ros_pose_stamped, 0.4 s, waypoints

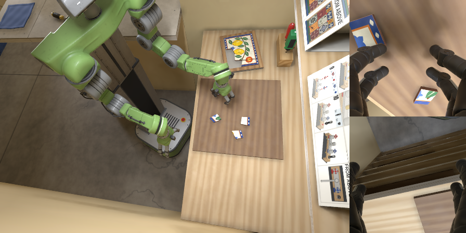R 392 -201 972, 0 0 -100, -19 98 0, 126, tips 18 -74 147, 18 74 147, -18 74 147, -18 -74 147. L 497 177 936, 4 3 -100, 98 -20 3, 57, tips 18 37 146, 18 -37 147, -18 -37 147, -18 37 147. Base. Camera 754 -343 2050, -35 23 -91, 82 54 -18
right_pose: {position: {x: 0.3917, y: -0.2006, z: 0.9718}, orientation: {x: 0.095, y: -0.995, z: 0.002, w: 0.001}}
right_gripper: {position: 0.1261}
right_thumb: {thumb_x: 0.0184, thumb_y: -0.0738, thumb_z: 0.1467}
right_index: {index_x: 0.0184, index_y: 0.0737, index_z: 0.1467}
right_middle: {middle_x: -0.0184, middle_y: 0.0737, middle_z: 0.1467}
right_ring: {ring_x: -0.0184, ring_y: -0.0737, ring_z: 0.1467}
left_pose: {position: {x: 0.4970, y: 0.1766, z: 0.9364}, orientation: {x: 0.774, y: 0.632, z: 0.023, w: 0.000}}
left_gripper: {position: 0.0574}
left_thumb: {thumb_x: 0.0185, thumb_y: 0.0368, thumb_z: 0.1465}
left_index: {index_x: 0.0184, index_y: -0.0366, index_z: 0.1467}
left_middle: {middle_x: -0.0184, middle_y: -0.0366, middle_z: 0.1467}
left_ring: {ring_x: -0.0184, ring_y: 0.0366, ring_z: 0.1467}
base: {forward: 0.0000, left: 0.0000, turn_left: 0.000}

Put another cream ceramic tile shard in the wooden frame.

right_pose: {position: {x: 0.3918, y: -0.2011, z: 0.9718}, orientation: {x: 0.095, y: -0.995, z: 0.001, w: 0.001}}
left_pose: {position: {x: 0.5189, y: 0.0524, z: 0.9365}, orientation: {x: 0.857, y: 0.516, z: 0.000, w: 0.000}}
left_gripper: {position: 0.0576}
left_thumb: {thumb_x: 0.0185, thumb_y: 0.0370, thumb_z: 0.1465}
left_index: {index_x: 0.0184, index_y: -0.0369, index_z: 0.1468}
left_middle: {middle_x: -0.0184, middle_y: -0.0369, middle_z: 0.1468}
left_ring: {ring_x: -0.0184, ring_y: 0.0369, ring_z: 0.1467}
base: {forward: -0.0001, left: 0.0001, turn_left: 0.000}
